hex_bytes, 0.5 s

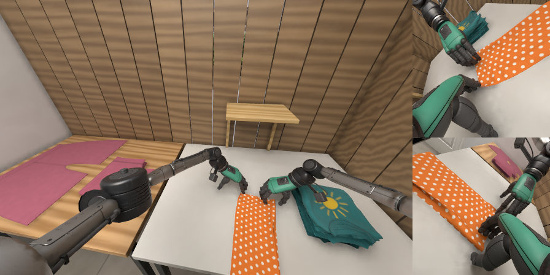R 285 554 366, 2 100 -1, -98 2 19, 45, tips 15 17 124, 21 77 125, 4 77 125, -12 77 122, -28 78 109. L 114 553 434, -3 100 5, -99 -4 15, 96, tips 15 11 124, 21 -104 125, 4 -104 125, -13 -105 122, -27 -102 103. Base. Camera 1370, -1 52 85, 100 1 0

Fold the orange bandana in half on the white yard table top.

7FF7C07F48008008008928008008008008008008007F2809800800800800800800800800800800800800000800800800800800800800800800800800800800800800800800800
